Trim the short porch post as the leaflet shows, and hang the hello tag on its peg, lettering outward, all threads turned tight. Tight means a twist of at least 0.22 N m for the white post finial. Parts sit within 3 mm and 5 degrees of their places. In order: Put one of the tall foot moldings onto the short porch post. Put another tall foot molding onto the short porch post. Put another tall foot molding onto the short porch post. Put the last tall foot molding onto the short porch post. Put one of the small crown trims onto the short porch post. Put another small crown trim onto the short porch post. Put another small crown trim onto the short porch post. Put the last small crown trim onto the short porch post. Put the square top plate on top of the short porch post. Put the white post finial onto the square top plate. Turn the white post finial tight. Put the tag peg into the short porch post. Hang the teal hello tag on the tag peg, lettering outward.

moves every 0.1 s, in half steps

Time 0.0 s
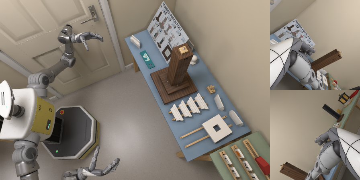C568 R445737254549494587587501451104t509490633i525612635m507613635r489613631e350780164 L409741431572500431431491428104t509510633i525388635m506387635r489387631e325821447

R497498499 L497498499
L499498498
L503498490493504498500e501504497
L508496476480510497500e500508494
L514496463466518495500e500514489
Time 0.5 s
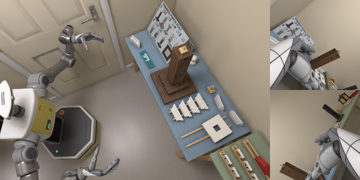C568 R445737254549494587587501451104t509490633i525612635m507613635r489613631e350780164 L410741428570495428429487431104t509510633i525388635m506387635r489387631e325821446

L520494450451524495500e499520485
L524494442436530494500e497524480
L523494440420536497500e495528476
L524498444403542504500e494534472
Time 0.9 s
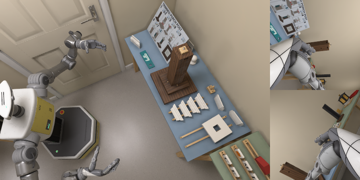C568 R445737254549494587587501451104t509490633i525612635m507613635r489613631e350780164 L415738416553459426416464460104t509510633i525388635m506387635r489387631e325826443

L528504454388546509500e495536468
L535516468374550516500e491540463
L544536486360552526500e489540459
L555564499351552535500e485542454
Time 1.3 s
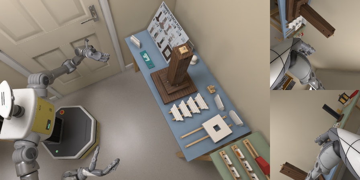C568 R445737254549494587587501451104t509490633i525612635m507613635r489613631e350780164 L422740411542414470420450534104t509510633i525388635m506387635r489387631e323833436

L568598505345550542500e485542452
L575634502341546548500
L578674491339540555500
R498498501 L569706473343532560500
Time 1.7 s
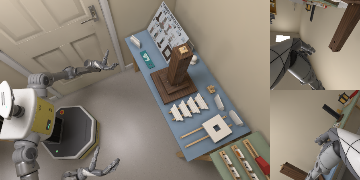C568 R445737254549494587587501451104t509490633i525612635m507613635r489613631e350780164 L439768414572445543453507588104t509510633i525388635m506387635r489387631e320843424

L552730449349522564500e475526460
L527742424358512565500e474522465
L502738406371502567500e477518466
L478724393386496565500e480516469
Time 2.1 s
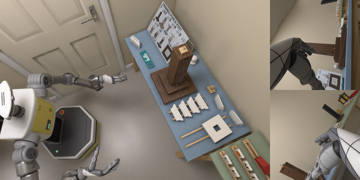C568 R445737254549494587587501451104t509490633i525612635m507613635r489613631e350780164 L447821400581536546443563552104t509510633i525388635m506387635r489387631e314849414

L457700388404490563500e483514472
L444672393421488559500e487512475
L440638405438486551500e489508481
L444604423454488543500e493506486
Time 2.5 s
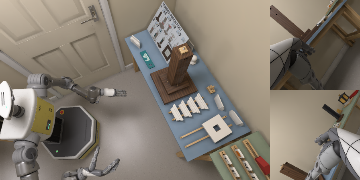C568 R445737254549494587587501451104t509490633i525612635m507613635r489613631e350780164 L435861376552584514415552508104t509510633i525388635m506387635r489387631e310852407

L453572443467490533500e496504489
L467542463480494520500e500502494
L484516485491498510500
L495502498
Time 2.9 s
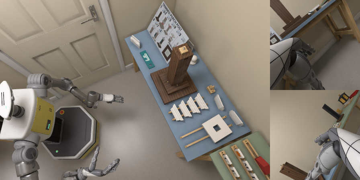C568 R445737254549494587587501451104t509490633i525612635m507613635r489613631e350780164 L427873366537593501407537496104t509510633i525388635m506387635r489387631e309853405

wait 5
L499498503
hold
hold
hold
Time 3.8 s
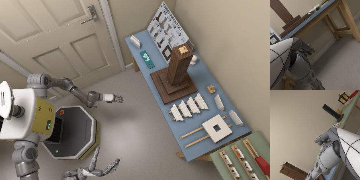C568 R445737254549494587587501451104t509490633i525612635m507613635r489613631e350780164 L427873367537593501407537497104t509510633i525388635m506387635r489387631e309853406

R497500503503498501500
R493506511511494507500
R487516522526486514500e503522508
R482524532545476524500e498534507
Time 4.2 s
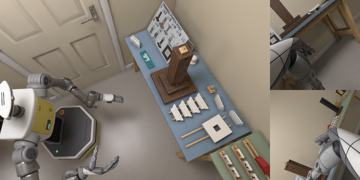C568 R444739256545488589589510456104t509490633i525612635m507613635r489613631e350783165 L427873367537593501407537497104t509510633i525388635m506387635r489387631e309853406

R475530537562468535500e495548510
R473530536580462543500e493560515
R474528527598460553500e489572521
R481526511615460562500e484580525
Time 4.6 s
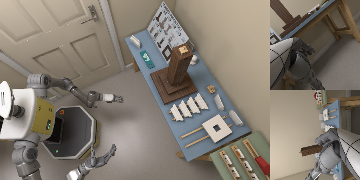C568 R438744262533443576582557507104t509490633i525612635m507613635r489613631e348795168 L427873367537593501407537497104t509510633i525388635m506387635r489387631e309853406

R492528490628460570500e478586534
R508540465640464579500e470590539
R529562440649470586500e462596546
R545598426655476590500e454604555
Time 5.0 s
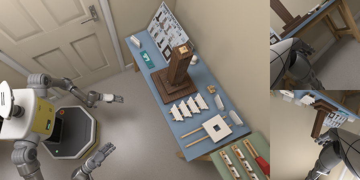C568 R443754250565425510537542583104t509490633i525612635m507613635r489613631e342813175 L427872367537593501407537497104t509510633i525388635m506387635r489387631e309853406

R553640419660484593500e448602562
R549682424658494593500e442594564
R535718438652504594500e439584565
R513742461643512593500e437572566
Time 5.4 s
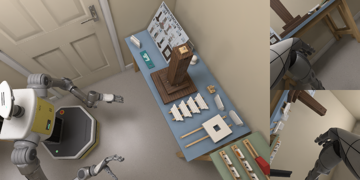C568 R453790234593491466530467590104t509490633i525612635m507613635r489613631e330832188 L427873367537593501407537497104t509510633i525388635m506387635r489387631e309853406

R487752483630520588500e438560563
R463744505614526584500e440550558 L500498500
R444724521597530579500e448540551
R432692529579528571500e454528543
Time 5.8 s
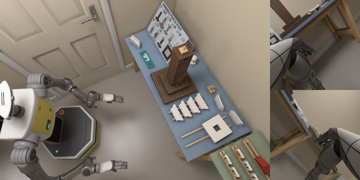C568 R444850235563576483577443529104t509490633i525612635m507613635r489613631e317844201 L427872367537593501407537497104t509510633i525388635m506387635r489387631e309853406

R431654534560526559500e462520535
R441612530542520544500e474514527
R459570521528512530500
R479532512514506516500
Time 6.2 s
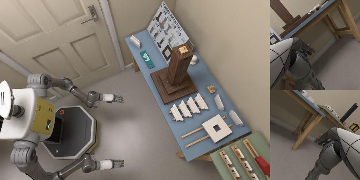C568 R432872241538592502592462504104t509490633i525612635m507613635r489613631e310847207 L427872367537593501407537497104t509510633i525388635m506387635r489387631e309853406

R493506505
hold
hold
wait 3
R500496500
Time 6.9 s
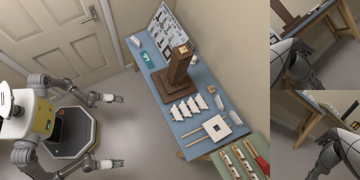C568 R432873242537593502593463503104t509490633i525612635m507613635r489613631e310847207 L427872367537593501407537497104t509510633i525388635m506387635r489387631e309853406

hold
hold
hold
L489498521500500496500t500497501i500503501m500504500r500504500
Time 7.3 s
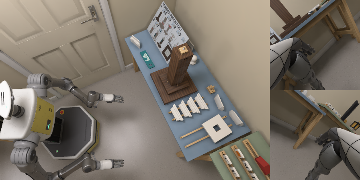C568 R432872242537593502593463503104t509490633i525612635m507613635r489613631e310847207 L427872367537593501407537497104t509510633i525388635m506387635r489387631e309853406

L476498545500500489500t501493501i500507501m500507500r500507500
L462500571500500483500t501490500i500510500m500510500r500509500
L454502589501500478500t502490500i500510499m500510500r500510500
L450502597502500476500t501491499i500509499m500510500r500510500e397474516
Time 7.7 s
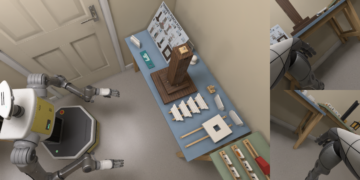C568 R432872242537593502593463504104t509490633i525612635m507613635r489613631e310847207 L419872383549587502413549497082t511498634i525400635m506400635r489399631e294849411

L451502599502500476500t501491500i500509500m500510500r500511500e401478498
L453502594500500477500t502490500i500510500m500511500r500511500e412486475
L457502591500498477500t502490500i500510500m500511500r500511500e424494455
L457502586501498478500t502489500i500510500m500511500r500510500e439500444
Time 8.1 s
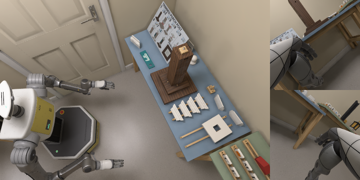C568 R432872242537593502593463503104t509490633i525612635m507613635r489613631e310847207 L412872400561579502421561497060t512487634i525412635m506412635r489411631e276845408

L458504582501500480500t502490500i500511500m500511500r500510500
L465502568503500484500t501491500i500511500m500511500r500511500
L476502549501498487500t501492500i500505500m500505500r500505500
L486500526t500498500i500504500m500504500r500504500
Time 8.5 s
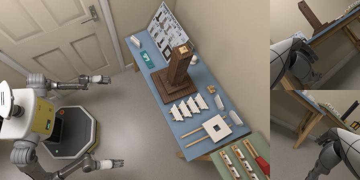C568 R432872242537593502593463504104t509490633i525612635m507613635r489613631e310847207 L405873416570571503429570497034t514475634i525424635m506424635r489424631e269846399

R497498499 Lt500498500r500502500
Li500501500m500501500
Lt501490498i500505499m500503499
L500498500t500499500i500501500m500501500
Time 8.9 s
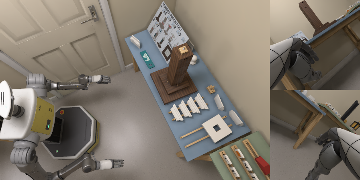C568 R432872242537593502593463504104t509490633i525612635m507613635r489613631e310847207 L404872416571571503429571497026t515470633i525428635m506427635r489426631e268846398

Lt500497500i500502500m500501500
Lt499503501i500498500m500499500
L501498497i500499500m500499500
hold
hold
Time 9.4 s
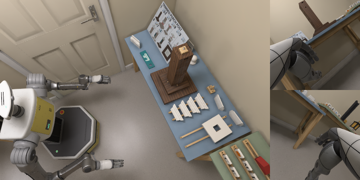C568 R432872242537593502593463504104t509490633i525612635m507613635r489613631e310847207 L405872416571571503429571497029t515472634i525427635m506427635r489426631e269846398

hold
L498498501
R500492500 L498492501
R500484500e502486499 L498486501e501486502
R498478501e500476500 L500478500e501478497
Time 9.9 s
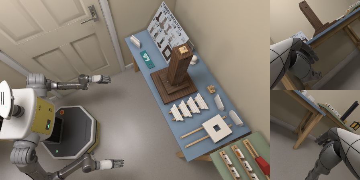C568 R432871242537593502593463504104t509490633i525612635m507613635r489613631e310846207 L405871416571571503429571497029t515472634i525427635m506426635r489426631e268845398

R498474501e499470503 L500472500e501472497
R498468501e501468502 L498468501e500468500
R500460500e500462500 L497460499e500462500
R499454498e502458499 L499454498e499458503
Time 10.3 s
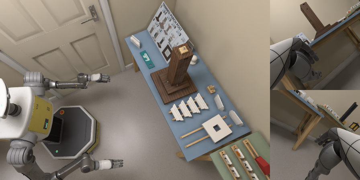C568 R432864242537593502593463504104t509490633i525612635m507613635r489613631e310839207 L405864416571571503429571497029t515472634i525427635m506426635r489426631e268838398

R499448498e503456497 L500448500e498456507
R498448501e503456497 L498450501e498456507
R498452501e502458499 L498454501e500456504
R498458501e500458500 L500458500e500458500
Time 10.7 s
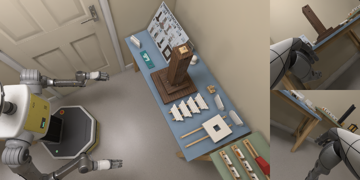C568 R432854242537593502593463504104t509490633i525612635m507613635r489613631e311830206 L405854416570571503429571497029t515472634i525427635m506426635r489426631e268829399

R500456500e500458500 L500456500e500458500
R499456498e500458500 L497454499e500458500
R497458499e500458500 L498458501e499458498
R498458501e500458500 L498458501e501458497
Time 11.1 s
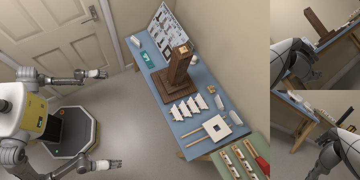C568 R432845241537593502593463503104t509490633i525612635m507613635r489613631e311821206 L405845416570571503429571497029t515472634i525427635m506426635r489426631e268820399

R498456501e501458502 L499456498e502458499
R498456501e501458502 L498458501e500458500
R498456501e500458500 L498456501e501458502
R500456500e500458500 L498456501e500458500
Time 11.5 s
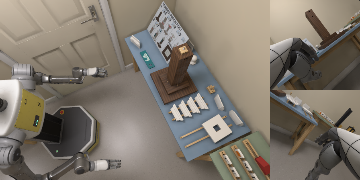C568 R432836242537593502593463503104t509490633i525612635m507613635r489613631e311812206 L405836416571571503429571497029t515472634i525427635m506426635r489426631e268811399

R499458498e500458500 L499458498e501458497
R497456499e500458500 L499456498e500458500
R498456501e500458500 L498454501e501458502
R498456501e500458500 L498456501e500458500
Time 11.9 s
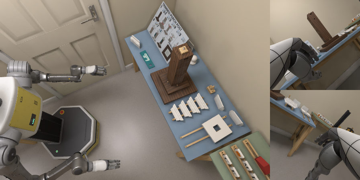C568 R432827242537593502593463503104t509490633i525612635m507613635r489613631e311803206 L405826416571571503429571497029t515472634i525427635m506426635r489426631e268802399

R498458501e500458500 L498460501e501458497
R497456499e500458500 L499456498e500458500
R499456498e502458499 L498456501e501458502
R500456500e502458499 L498456501e500458500
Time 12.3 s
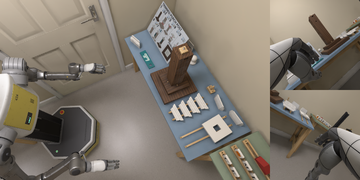C568 R432819242537593502593463504104t509490633i525612635m507613635r489613631e310794206 L405819416571571503429571497029t515472634i525427635m506426635r489426631e268793399

R498458501e501458502 L498458501e501458497
R498456501e500458500 L499456498e500458500
R497456499e500458500 L497456499e500458500
R498458501e500458500 L498458501e500458500
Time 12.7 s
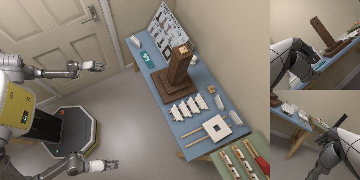C568 R432809242537593502593463504104t509490633i525612635m507613635r489613631e311785206 L405809416571571503429571497029t515472634i525427635m506426635r489426631e268784399

R498458501e501458502 L498458501e502458499
R500456500e500458500 L500456500e500458500
R499454498e500458500 L498456501e500458500
R497456499e500458500 L497456499e500458500
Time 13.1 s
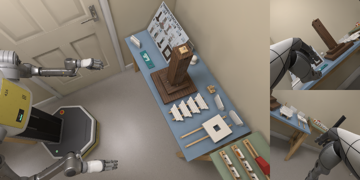C568 R432800242537593502593463504104t509490633i525612635m507613635r489613631e311776206 L405800416571571503429571497029t515472634i525427635m506426635r489426631e268775399

R496458501e500458500 L497456499e500458500
R498458501e500458500 L497458499e502458499
R499456498e500458500 L498458501e502458499
R499456498e500458500 L498458501e502458499
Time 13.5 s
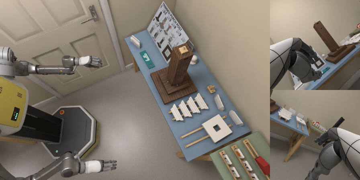C568 R432791242537593502593463504104t509490633i525612635m507613635r489613631e311767206 L405791416570571503429571497029t515472634i525427635m506426635r489426631e268766399

R498456501e500458500 L498456501e501458502
R498456501e500458500 L498456501e500458500
R498456501e500458500 L497456499e502458499
R498458501e500458500 L499458498e502458499
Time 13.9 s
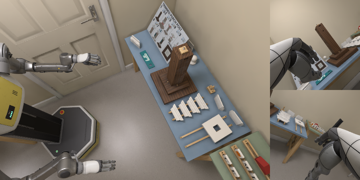C568 R432782242537593502593463504104t509490633i525612635m507613635r489613631e311758206 L405782416571571503429571497029t515472634i525427635m506426635r489426631e268757399

R498462501e499460503 L500462500e501460497
R497466499e498460505 L498466501e504462492
R497472499e497466503 L498472501e503468490
R497480499e498478501 L497480499e500478496
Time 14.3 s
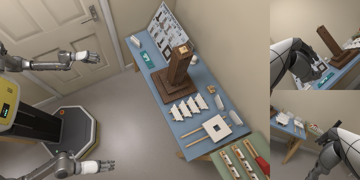C568 R432775242537593502593463503104t509490633i525612635m507613635r489613631e310750207 L405775416570571503429571497029t515472634i525427635m506426635r489426631e269749398

R498488501e500488500 L497486499e500488500
R498492501
hold
hold
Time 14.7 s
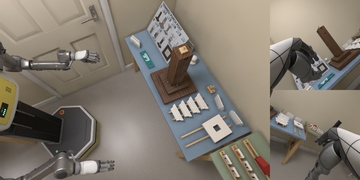C568 R432774242537593502593463503104t509490633i525612635m507613635r489613631e310748207 L405774416570571503429571497029t515472634i525427635m506426635r489426631e269747397

hold
B501500500
B505499502
B511499504
B518498506
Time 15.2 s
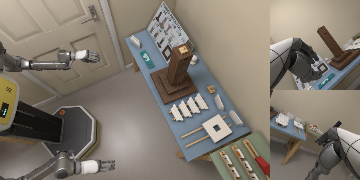C568 R434773242537593502593463504104t509490633i525612635m507613635r489613631e313748207 L406773416571571503429571497029t515472634i525427635m506426635r489426631e270747397

B524498507
B530497509
B535496511
B540496513
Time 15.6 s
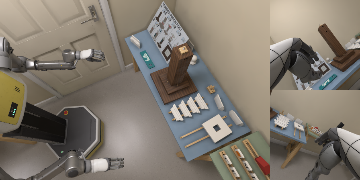C568 R448773245537593503593463506104t509490633i525612635m507613635r489613631e328748206 L416773418570571505429571495029t515472634i525427635m506426635r489426631e280747396

B545496514
B550495515
B554495517
R502500499 B558495519
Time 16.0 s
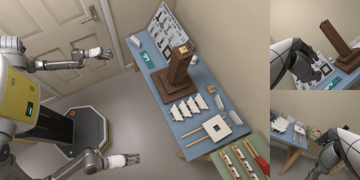C568 R472773251537593505592463511104t509490633i525612635m507613635r489613631e353748207 L432773423570571508430571492029t515472634i525427635m506426635r489426631e297747394

B562494520
B565494520
B567494521
B568494521
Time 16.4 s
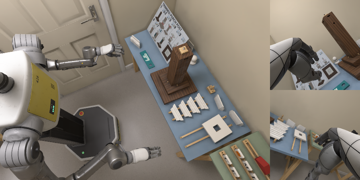C568 R503773261537593507591463516104t509490633i525612635m507613635r489613631e387748210 L452773430569571513430571488029t515472634i525427635m506426635r489426631e320747393

B569494522
B571494522
B571494523
B571493522
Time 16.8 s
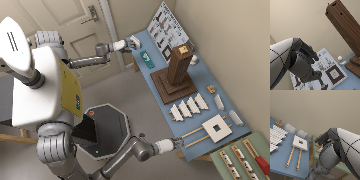C568 R536773274536593509590463522104t509490633i525612635m507613635r489613631e424748215 L474773439568571517431571483029t515472634i525427635m506426635r489426631e344747394

B570493522
B569494522
B567494521
B565494520
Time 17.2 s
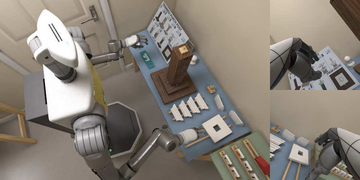C568 R568773288535593512589463528104t509490633i525612635m507613635r489613631e459748222 L495773449567571522432571479029t515472634i525427635m506426635r489426631e368747395

B562495519
B558495519
B554495517
B550495516
